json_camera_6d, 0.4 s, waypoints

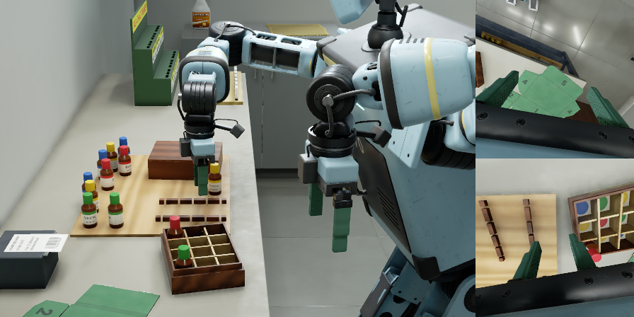R -84 61 1568, 0 93 36, 22 35 -91, 45. L 136 101 1047, 0 93 37, 18 36 -91, 110. Base. Camera 761, 0 -93 -37
{"right": {"position": [-0.084, 0.061, 1.568], "rotation": [0.977, -0.074, 0.202, 0.215, 0.354, -0.910], "gripper": 0.045}, "left": {"position": [0.136, 0.101, 1.047], "rotation": [0.983, -0.065, 0.170, 0.182, 0.362, -0.914], "gripper": 0.110}, "base": [0.000, 0.000, 0.000]}

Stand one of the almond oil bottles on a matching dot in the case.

{"right": {"position": [-0.068, 0.008, 1.708], "rotation": [0.977, -0.078, 0.201, 0.215, 0.361, -0.907], "gripper": 0.045}, "left": {"position": [0.136, 0.101, 1.047], "rotation": [0.983, -0.065, 0.170, 0.182, 0.361, -0.915], "gripper": 0.110}, "base": [0.000, 0.000, 0.000]}
